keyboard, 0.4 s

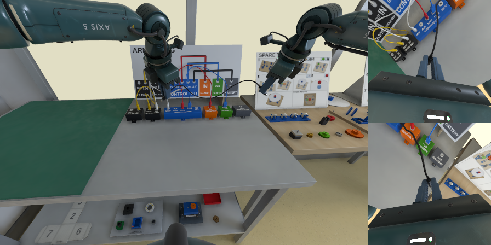R 291 183 466, -7 91 40, 58 -29 76, 11. L -63 190 436, 2 92 39, 64 29 -71, 11. Base. Camera 375, 0 59 81, 100 0 0

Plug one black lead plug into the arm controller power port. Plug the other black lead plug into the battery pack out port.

R> d2 r28 w74 i12 e13 j17 x11 L> d69 r34 w67 i13 q12 l15 x11
